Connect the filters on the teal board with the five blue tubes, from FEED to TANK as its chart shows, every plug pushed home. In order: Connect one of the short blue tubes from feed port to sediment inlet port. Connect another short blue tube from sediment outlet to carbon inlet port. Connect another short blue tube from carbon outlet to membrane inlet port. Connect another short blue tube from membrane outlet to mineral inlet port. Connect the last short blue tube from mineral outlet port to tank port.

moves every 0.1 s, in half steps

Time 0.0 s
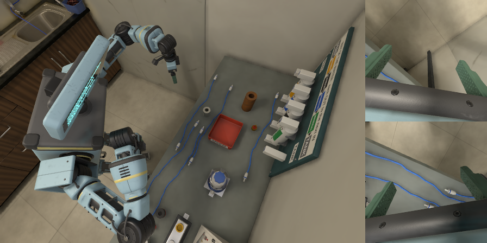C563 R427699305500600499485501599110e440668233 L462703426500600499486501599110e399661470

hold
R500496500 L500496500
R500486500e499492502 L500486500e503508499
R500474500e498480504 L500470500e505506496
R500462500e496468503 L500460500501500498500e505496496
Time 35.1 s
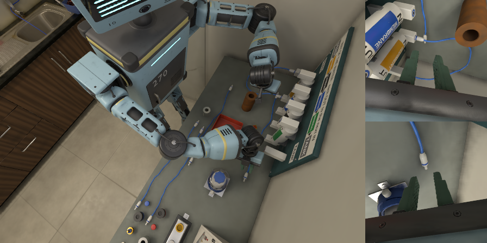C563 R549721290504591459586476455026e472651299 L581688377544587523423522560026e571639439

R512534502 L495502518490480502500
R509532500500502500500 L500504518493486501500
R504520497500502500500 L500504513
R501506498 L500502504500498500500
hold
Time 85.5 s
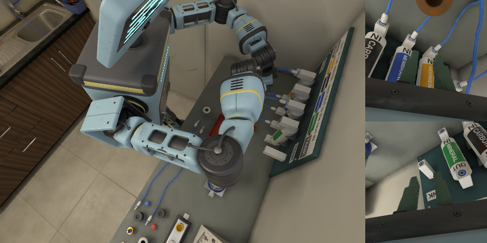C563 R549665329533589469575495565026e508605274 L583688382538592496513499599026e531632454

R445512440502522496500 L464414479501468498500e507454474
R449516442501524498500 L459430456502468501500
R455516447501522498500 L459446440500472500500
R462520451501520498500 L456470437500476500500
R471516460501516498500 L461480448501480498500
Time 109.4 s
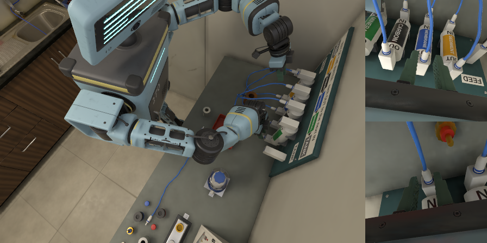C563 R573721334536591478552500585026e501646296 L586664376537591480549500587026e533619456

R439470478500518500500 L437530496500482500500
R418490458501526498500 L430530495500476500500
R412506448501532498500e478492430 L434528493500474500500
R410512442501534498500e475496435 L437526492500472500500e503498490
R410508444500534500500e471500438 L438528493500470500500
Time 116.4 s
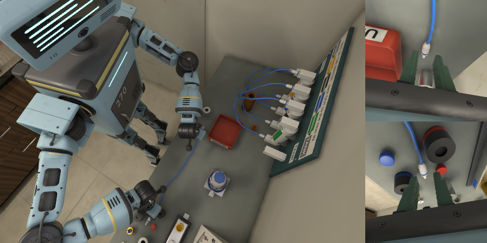C563 R434727241485590460585491449026e385636229 L496727344522591536414500551026e485657398

R494520495500504500500 L506518510500498500500
R490530493500506500500 L509530514
R491534491500506500500 L509532514500498500500
R492532489 L508530515500498500500
R494526490500502500500 L508526511
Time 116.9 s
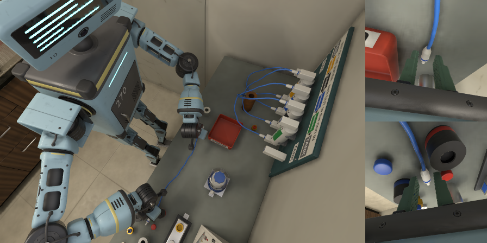C563 R432734239483590460583491445026e387639229 L498734347521591537413500550026e484661400

R496518491 L505520507
R498512495 L502512505
R499506497 L501506503
hold
R500500500
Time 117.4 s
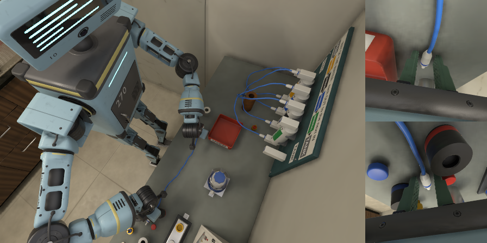C563 R431737238483590461583491444026e387639229 L499737348521591537413500550026e484662401

hold
R500500500500500500474 L500502500500500500474
hold
hold
hold
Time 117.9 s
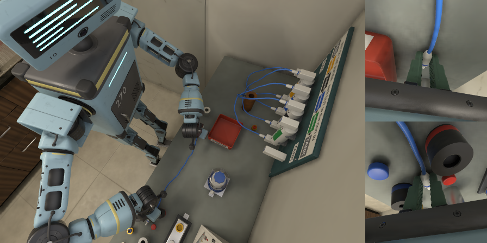C563 R431737238483590461583491444014e387639229 L498737348521591537413500550013e484662401

hold
hold
R502496501 L503498499
R502476501 L503476499
R503450504500498500500 L504448500
R505422512500494500500 L509418505500504500500e528454519
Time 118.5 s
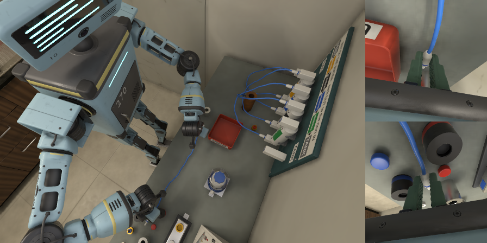C563 R432729238484590460583491446014e385638229 L499729348521591536414500550013e486660402

R510408523501488503500 L517404511500512500500e533442524
R524410540499478502500 L531402514500520500500e532440530
R538424553499470502500 L542414515502528501500e528444533
R549440562500464504500 L547432513501532503500e524452533
R558450566500464504500e566494503 L551442511502534501500e520456531
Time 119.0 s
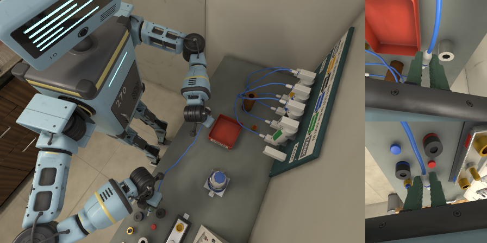C563 R441708251492590457595493468014e386633229 L509706352529591530428500569013e494645410

R564456567499464502500e576492506 L551450506500536500500e516460526
R570456565499462502500e580492510 L547456500500538500500e512464524
R575452564501462503500e580490515 L546454494500538500500e510464519
R577448560501464503500e580484519 L543452491500536500500
R580446559499464502500e578480520 L540452487500536500500
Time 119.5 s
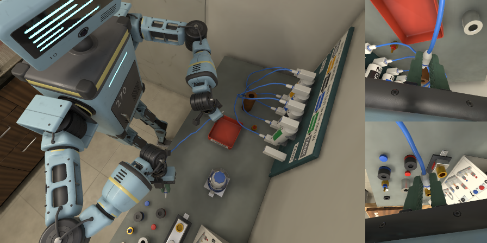C563 R460695268506590456600495503014e407631232 L521693351538591519456500590013e497635417

R581444557499464502500e575476525 L537452485500538500500
R582446556501462503500e570474530 L534454486500538500500
R581446553501462503500e563472530 L532452485500536500500
R578450554500462500500e559474533 L528458485500536500500
R577454556500462500500e557476534 L527462487500538500500
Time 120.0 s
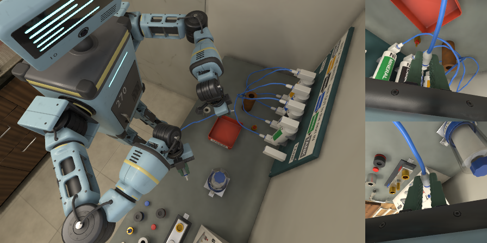C563 R481681283519590460593497537014e426624240 L530681347542591505489500599013e498627420

R576460557499462502500e555478537 L527464491500538500500
R574466561499464502500e553480541 L528468494500536500500
R572466562500468500500e550480542 L529468497500530500500
R564468558502472501500e546482542 L528470499500526500500
R549472545502480501500 L522472500500518500500
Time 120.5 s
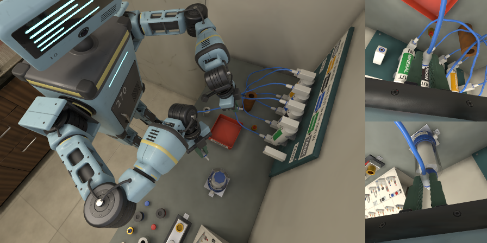C563 R500672299528590467578499563014e441618251 L538672346542590492519500598013e499623425

R534474531500490500500 L516476499500510500500
R515488515500496500500 L507488499
hold
R500500500
hold
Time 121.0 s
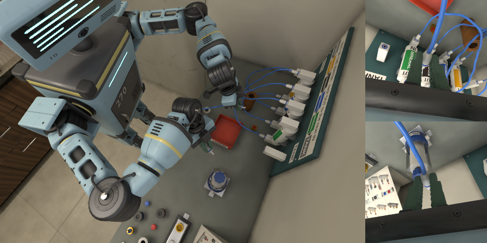C563 R503670302529590468576498565014e444617255 L539670346542590491521500598013e499621426

hold
hold
L499502502
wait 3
B504499500
B516496500
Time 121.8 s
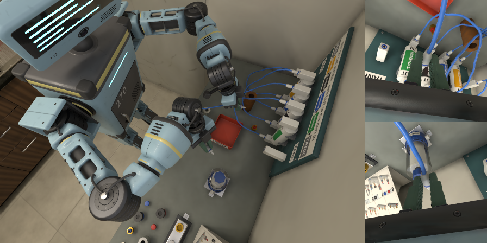C563 R503669302529590468576498565014e444617254 L539670346542590491521500598013e499621426

B532491500
B542488500
L513508493501500503500 B544488500
B536490500
B521494500
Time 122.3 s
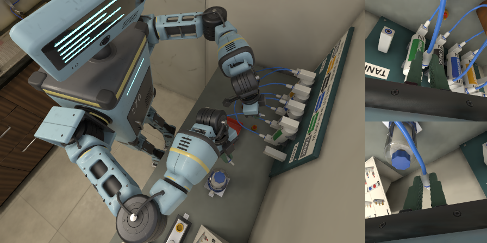C563 R522671290529591469576499565014e462617244 L558671335541591492521500598013e517621415

hold
hold
hold
hold
hold
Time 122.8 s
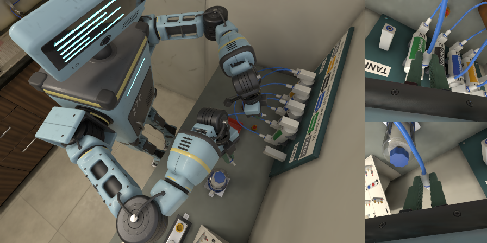C563 R522669291529590468576498565014e463617244 L558670335541591491521500598013e518621415

hold
hold
hold
hold
hold
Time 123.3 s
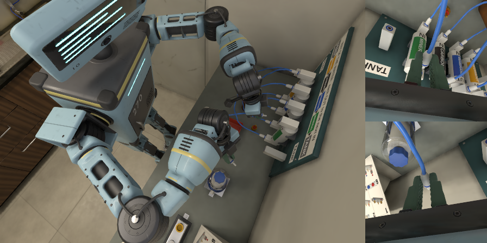C563 R522670290529590468576498565014e463617243 L558670335541591491521500598013e518621415

hold
hold
hold
R511510514500494500500 L509502500500506500500
R526524529500486500500 L520506501500514500500
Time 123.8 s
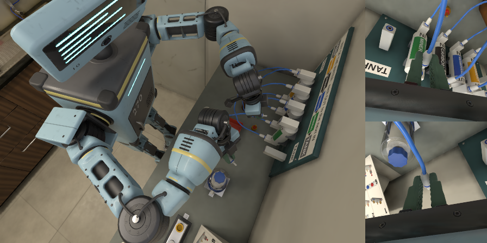C563 R523670291530590469575498567014e464617244 L559670335541591491523500597013e518621415

R539542543499478502500 L532508503500522500500
R548552550499470502500 L539508502500528500500
R554548557499466502500 L532508499500532500500
R557536559500468500500e534516547 L520510497498530499500
R548528538500478500500 L512512495498522499500
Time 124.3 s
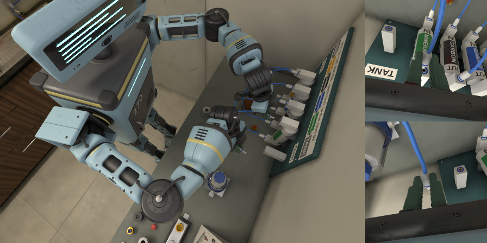C563 R536682305535591477555500584014e473623255 L567672335538590480546500589013e518625417

R532524512500490500500 L508516493500510500500
R514516498 L504512493502504501500
R505504496501498498500
R501500498
R500500500500500500500
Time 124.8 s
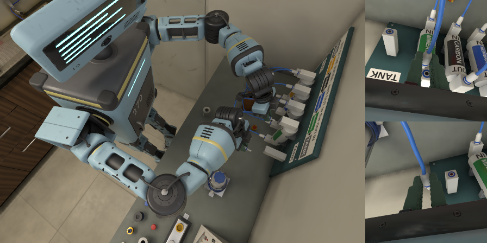C563 R540685307537591479550500586014e474625257 L568674333536591479551500586013e518626416

hold
R500500500
hold
L506498501
L518498505
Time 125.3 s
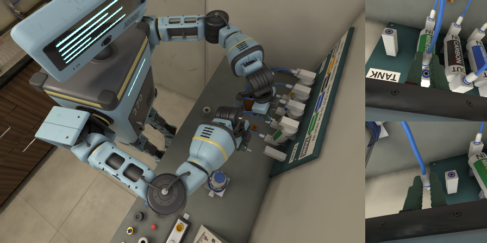C563 R540685307536591479551500586014e474625257 L568674334536591479551500586013e518626416

L523498503499500502500
L521498499
L516498495
L515500492
L514500491
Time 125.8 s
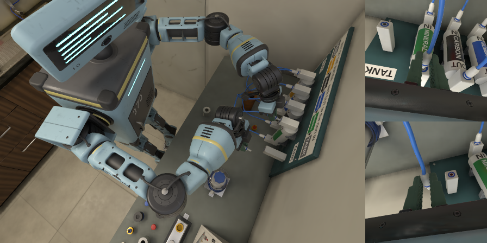C563 R540685307536591479551500586014e474625257 L574674333536591478551500586013e518626413

L514500491
L512500495
L509500496
hold
hold
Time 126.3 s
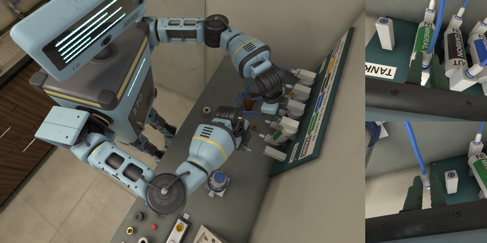C563 R540685307537591479551500586014e474625257 L575674332535591479551500586013e518627411

hold
L512500495
L518500491
L522498489499500497500
L525500486
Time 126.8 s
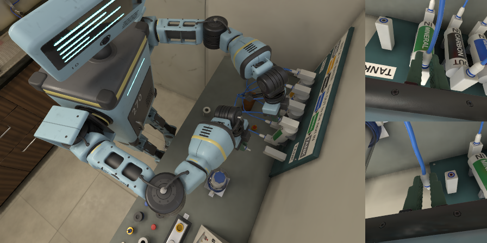C563 R540685307537590478551500586014e474625257 L576674332534592480551500586013e517627408

L530498486
L530498486
L530498486
hold
L522500489
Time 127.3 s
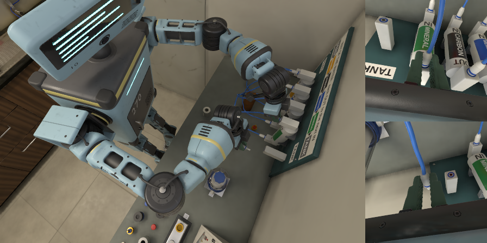C563 R539685307537590478551500586014e474625257 L576674332533592480551500586013e517627406

L514500494
L505500498e504492518
L500500500
hold
hold
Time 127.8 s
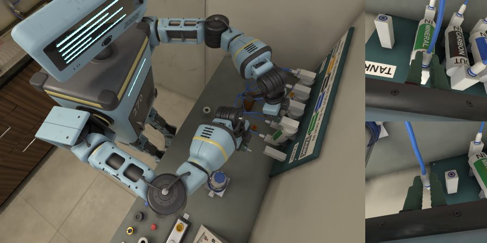C563 R540685307536591479551500586014e474625257 L577674331536591479551500586013e518626410

hold
L500500500500500500513
hold
hold
hold
R506506505 L496490503
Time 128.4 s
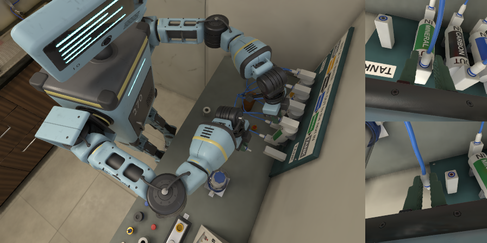C563 R540685307537591479551500586014e474625257 L577674332536591479551500586026e517626410

R516516513 L494474508
R529530522 L493466523
R542542528 L497468546
R550548535 L499470563
R551548536 L499466567
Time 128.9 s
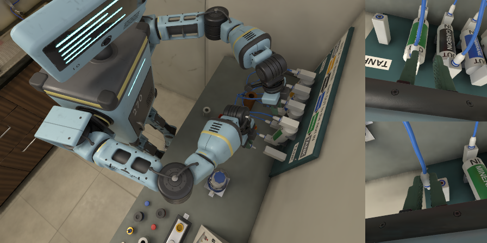C563 R549694313536591479551500586014e479631267 L575666340536591479551500586026e518623420

R542540528 L497470555500502500500
R527528516 L497480541
R514514507 L499490524
R504504500
hold
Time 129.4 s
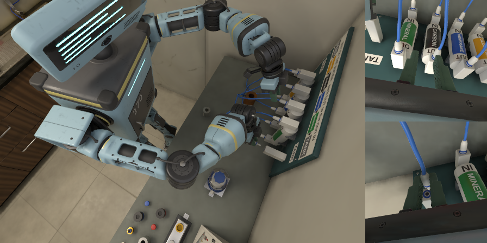C563 R556701317536591479551500586014e482635275 L575661350536591478552500586026e518621429

hold
hold
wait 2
R502498501 L500500500
Re501492503
hold
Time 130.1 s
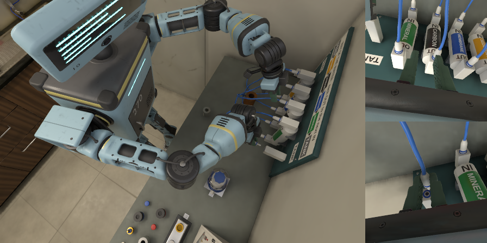C563 R556700317536591479551500586014e482635275 L575662350536591478552500586026e518621429

hold
hold
R503500490500498500500
R506500480
R507500481
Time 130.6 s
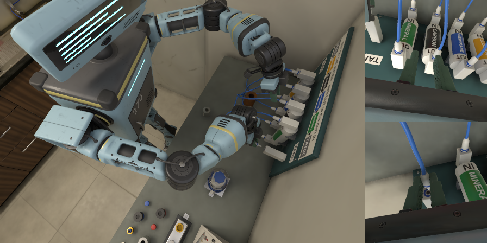C563 R557700315537591479550500587014e482635274 L575662350536591478552500586026e518621429

R511500488
R514498491
R514500491
R514500491
R513500493
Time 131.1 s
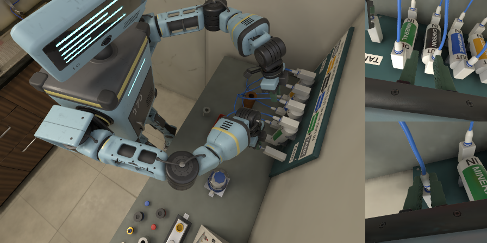C563 R560700312537591479550500587014e482635274 L575662350536591478552500586026e518621429

R509500496
hold
hold
R513500489
R521500482
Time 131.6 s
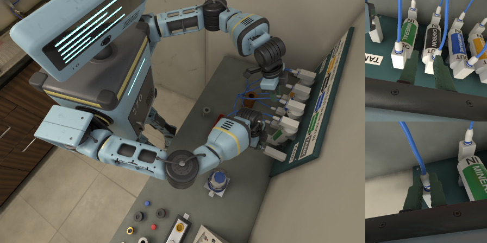C563 R560700312536591479550500587014e482635275 L575661350536591478552500586026e518621429

R523500478
R525500474
R529500470
R531500466
hold
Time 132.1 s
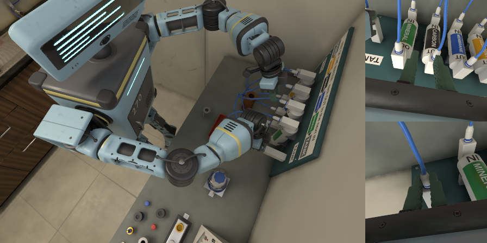C563 R562700311534592481549500587014e482636276 L574661350536591478552500586026e518621429

R524500472
R516500481
R507500490
R501500498496502495500
R496500503
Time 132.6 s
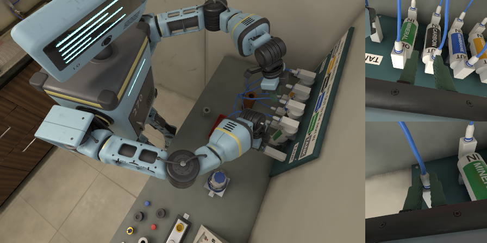C563 R562700311536591480549500587014e482636275 L575662350536591478552500586026e518621429

R495500504
hold
hold
R499498502
hold
hold
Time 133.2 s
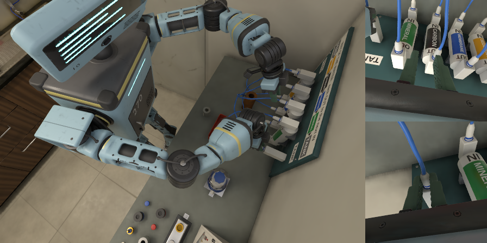C563 R562701311536591479550500587014e482636276 L575662350536591478552500586026e518621429

hold
R500500500
hold
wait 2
R500500500500500500512
hold
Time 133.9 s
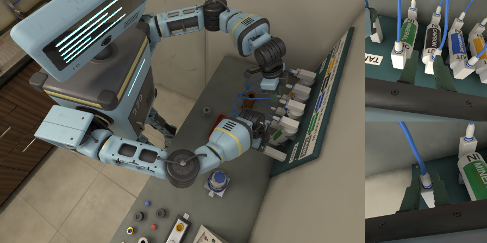C563 R562701311536591479550500587026e482636276 L575662350536591478552500586026e518621429

hold
hold
R497496501 L500498500
R489478508 L500490500
R477460515 L500480500
R460448524 L499468502
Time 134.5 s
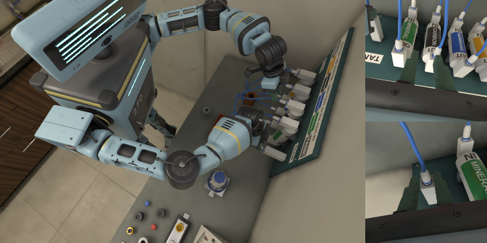C563 R560696313536591479550500587026e482634274 L575660350536591478552500586026e518620429

R444448534 L499462502
R434456540e494470481 L500452500
R431466543e496474487 L501448498
R434468540e497478492 L501446498
R441466535e499480497 L502452501
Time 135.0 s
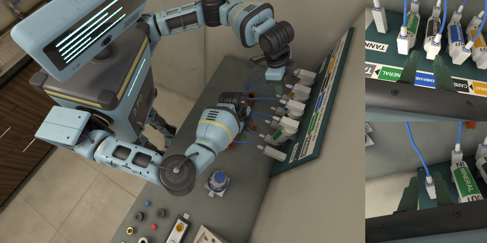C563 R543685323537591479550500587026e481627269 L575647350536591478552500585026e517614427

R457472527e500484500 L502464501
R469484520e499490502 L500478500
R484496510
hold
R500502500 L500502500
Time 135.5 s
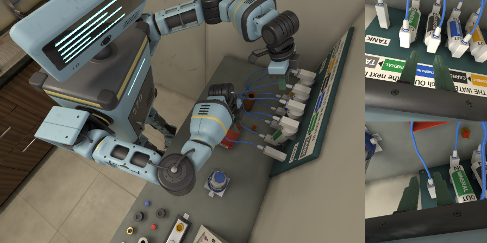C563 R536680327537591479550500587026e480624269 L575642350536591478552500585026e517611426

hold
hold
hold
hold
hold
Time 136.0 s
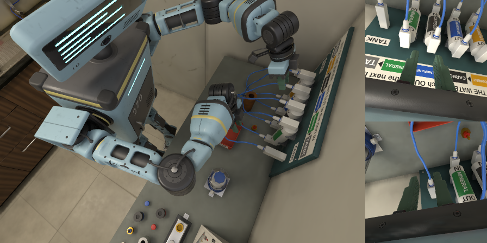C563 R536681327536591479550500587026e480624270 L575642350536591478552500585026e517611426

hold
hold
hold
hold
hold
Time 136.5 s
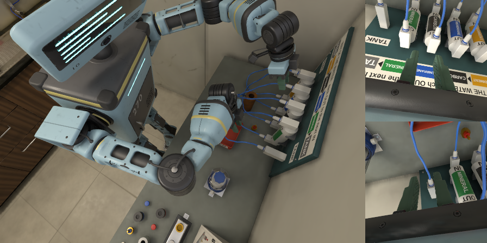C563 R536681327536591479550500587026e480624270 L575642350536591478552500585026e517611426

done
